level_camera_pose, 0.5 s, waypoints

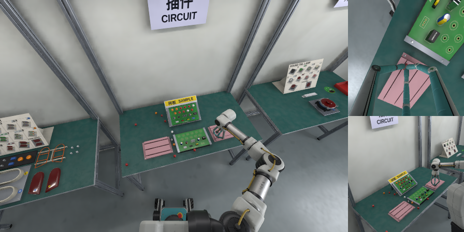R 363 1072 561, 0 100 0, -25 0 97, 0, tips 0 -9 198, 4 4 198, -4 4 199. Base. Camera 1881, 0 81 58, 100 1 0
R591768390500600500475500597000t500500500i500500500m500500500 B500500500

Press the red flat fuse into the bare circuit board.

R563758381500600500475500597033t500523490i473483484m528482484
